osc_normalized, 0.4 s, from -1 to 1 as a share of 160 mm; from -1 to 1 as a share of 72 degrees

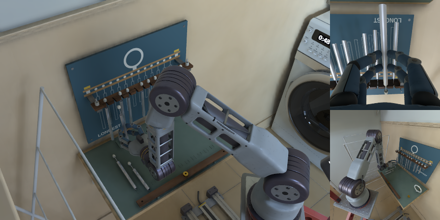R 833 -222 180, 73 -67 -13, 67 74 -2, 9, tips 19 -13 145, 18 12 145, -18 12 145, -18 -13 145. Base. Camera 505 582 1165, 14 -69 -71, -98 -19 -1

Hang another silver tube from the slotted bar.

[0.119, -0.087, 0.150, -0.041, -0.066, -0.023, 1.00, 0.000, 0.000, 0.000, 0.000, 0.000, 0.000, 0.000, 0.000, 0.000, 0.000, 0.000, 0.000, 0.000, 0.000, 0.000]
